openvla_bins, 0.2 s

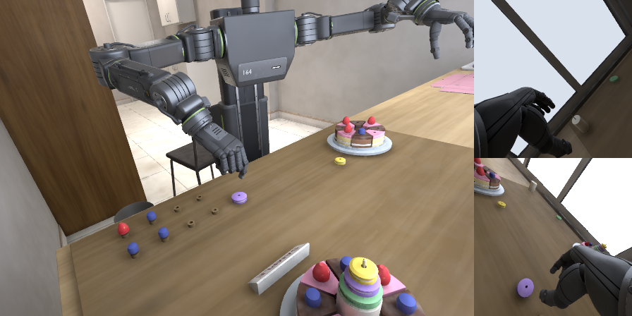R -11 31 550, 15 85 50, 85 15 -50, 19, tips 12 17 104, 13 61 105, 5 37 62, -8 34 55, -18 33 50. L 548 -276 644, 25 96 10, -34 -1 94, 60, tips 13 -3 105, 17 -76 105, 4 -75 105, -10 -76 102, -23 -77 91. Base. Camera 369, -11 -89 -44

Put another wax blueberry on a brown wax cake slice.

96 143 112 128 134 132 60 128 128 128 128 128 128 128 128 128 128 128 128 128 128 128 128 128 128 128 128 128 189 128 128 128 128 128 128 128 128 128 128 128 128 128 128 128 128 128 128
